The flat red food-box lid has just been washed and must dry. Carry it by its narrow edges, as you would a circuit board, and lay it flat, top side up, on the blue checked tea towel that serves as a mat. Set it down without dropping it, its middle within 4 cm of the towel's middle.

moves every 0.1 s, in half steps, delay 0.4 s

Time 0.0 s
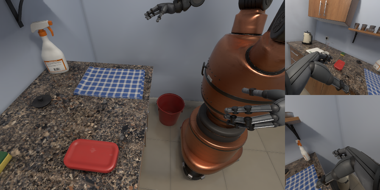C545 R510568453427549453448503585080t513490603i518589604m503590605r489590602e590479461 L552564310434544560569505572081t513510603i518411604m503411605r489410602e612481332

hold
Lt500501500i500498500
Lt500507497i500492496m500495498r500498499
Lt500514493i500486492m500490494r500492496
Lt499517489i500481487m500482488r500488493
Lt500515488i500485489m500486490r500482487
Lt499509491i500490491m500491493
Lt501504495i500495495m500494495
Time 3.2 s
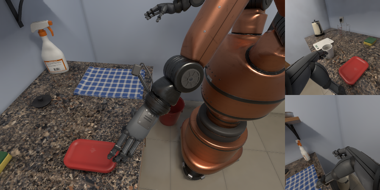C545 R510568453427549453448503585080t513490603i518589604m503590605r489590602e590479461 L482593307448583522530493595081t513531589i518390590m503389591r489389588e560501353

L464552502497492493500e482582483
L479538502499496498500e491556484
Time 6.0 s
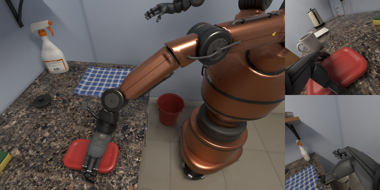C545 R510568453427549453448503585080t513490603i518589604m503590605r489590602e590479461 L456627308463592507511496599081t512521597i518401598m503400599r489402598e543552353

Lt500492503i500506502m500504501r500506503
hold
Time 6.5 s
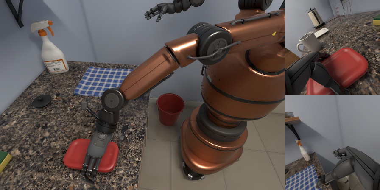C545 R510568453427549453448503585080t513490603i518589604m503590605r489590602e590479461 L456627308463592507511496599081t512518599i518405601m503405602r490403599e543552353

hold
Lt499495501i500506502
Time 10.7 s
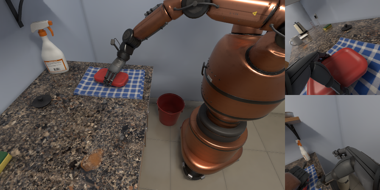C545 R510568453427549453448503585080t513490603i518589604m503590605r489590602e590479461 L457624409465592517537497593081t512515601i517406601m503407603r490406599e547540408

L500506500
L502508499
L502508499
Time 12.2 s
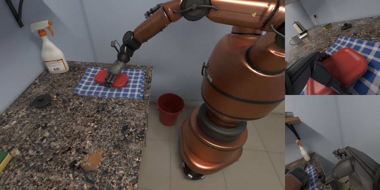C545 R510568453427549453448503585080t513490603i518589604m503590605r489590602e590479461 L457626409465592517537497593081t513514601i518405601m503407603r490405599e547543407

Lt500504498i500497498m500497498r500498498
Lt504506498i500495497m500495497r500495497
Lt500512493i500491493m500489493r500490494
Lt498509495i500493495m500491494r500493496
Li500496497r500496497
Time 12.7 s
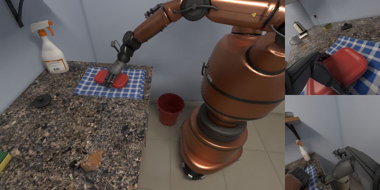C545 R510568453427549453448503585080t513490603i518589604m503590605r489590602e590479461 L457626409465592517537497593081t514514601i518404600m503406603r490404599e547543407

Lr500499499
hold
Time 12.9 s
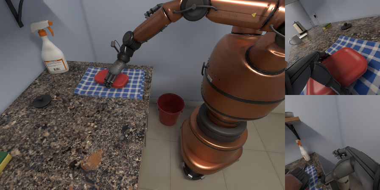C545 R510568453427549453448503585080t513490603i518589604m503590605r489590602e590479461 L457626409465592517537497593081t514517599i518402599m503404601r490402597e547543407

L502496499
L502486499
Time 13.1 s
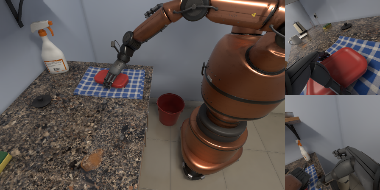C545 R510568453427549453448503585080t513490603i518589604m503590605r489590602e590479461 L457626409465592517537497593081t514525596i518396595m503397597r490396594e547543407

L503470501
L508454499
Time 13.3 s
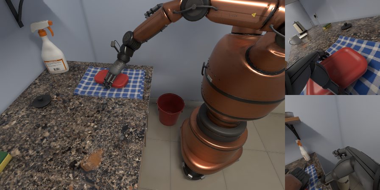C545 R510568453427549453448503585080t513490603i518589604m503590605r489590602e590479461 L457626409465592517537497593081t512526594i518395594m503395596r490395593e547543407

L514440497
L527428493501500502500
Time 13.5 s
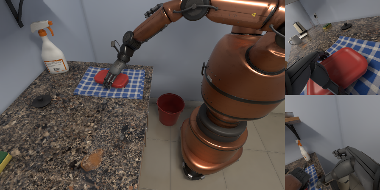C545 R510568453427549453448503585080t513490603i518589604m503590605r489590602e590479461 L457626409465592517537497593081t512526594i518395594m503395596r490395593e547542407

L540424492502500504500
L548432491502500506500e540414518
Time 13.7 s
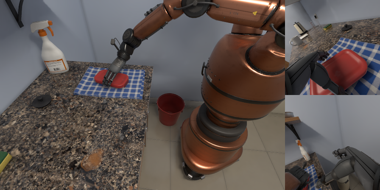C545 R510568453427549453448503585080t513490603i518589604m503590605r489590602e590479461 L458622409465592517537497593081t512526594i518395594m503395595r490395593e547540407

L547446489500498504500
L540462492499498503500
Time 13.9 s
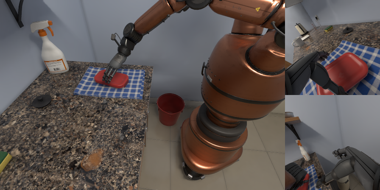C545 R510568453427549453448503585080t513490603i518589604m503590605r489590602e590479461 L459615408465592517537497593081t512526594i518395594m503395595r490395593e548533407

L530476494501500502500
L517488495
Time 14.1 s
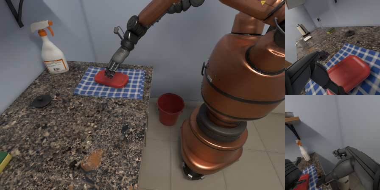C545 R510568453427549453448503585080t513490603i518589604m503590605r489590602e590479461 L464607408463591518537497593081t512526594i518395594m503395595r490395593e551523408

L506496498
hold
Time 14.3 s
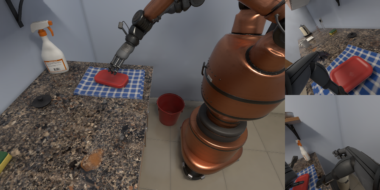C545 R510568453427549453448503585080t513490603i518589604m503590605r489590602e590479461 L469602407461591517536497593081t512526594i518395594m503395595r490395593e556515411

hold
hold
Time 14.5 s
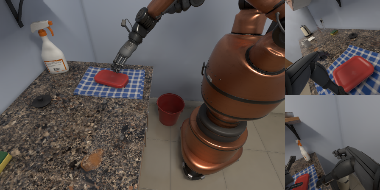C545 R510568453427549453448503585080t513490603i518589604m503590605r489590602e590479461 L472600406461590518537497593081t512526594i518395594m503395595r490395593e559511411

hold
hold
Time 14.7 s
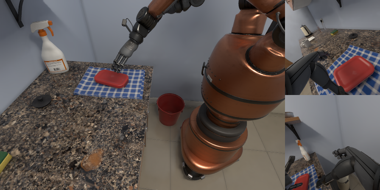C545 R510568453427549453448503585080t513490603i518589604m503590605r489590602e590479461 L472600406461590518537497593081t512526594i518395594m503395595r490395593e559510411

hold
hold
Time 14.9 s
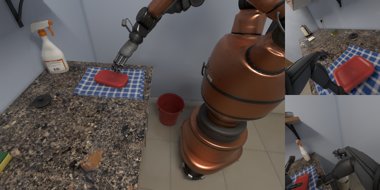C545 R510568453427549453448503585080t513490603i518589604m503590605r489590602e590479461 L472600406461590518537497593081t512526594i518395594m503395595r490395593e559510411

hold
hold
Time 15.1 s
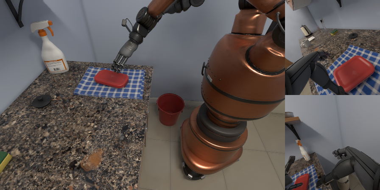C545 R510568453427549453448503585080t513490603i518589604m503590605r489590602e590479461 L472600406461590518537497593081t512526594i518395594m503395595r490395593e559510411

hold
hold
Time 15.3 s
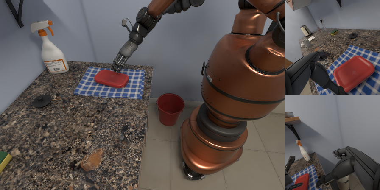C545 R510568453427549453448503585080t513490603i518589604m503590605r489590602e590479461 L472600406461590518537497593081t512526594i518395594m503395595r490395593e559510411

hold
hold
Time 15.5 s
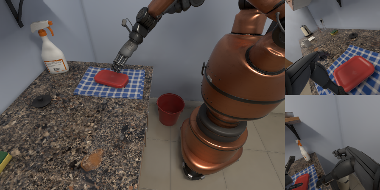C545 R510568453427549453448503585080t513490603i518589604m503590605r489590602e590479461 L472600406461590518537497593081t512526594i518395594m503395595r490395593e559510411

done
